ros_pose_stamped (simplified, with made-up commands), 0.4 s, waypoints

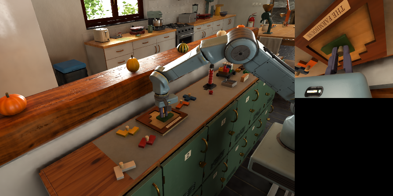R 569 310 38, -2 0 -100, 31 95 0, 14. Camera 55 873 541, 65 -60 -47, -70 -71 -6
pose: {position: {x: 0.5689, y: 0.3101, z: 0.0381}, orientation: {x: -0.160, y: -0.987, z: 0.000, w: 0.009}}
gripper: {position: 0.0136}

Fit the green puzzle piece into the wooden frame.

pose: {position: {x: 0.5690, y: 0.3101, z: 0.0380}, orientation: {x: -0.159, y: -0.987, z: -0.001, w: 0.009}}
gripper: {position: 0.0247}
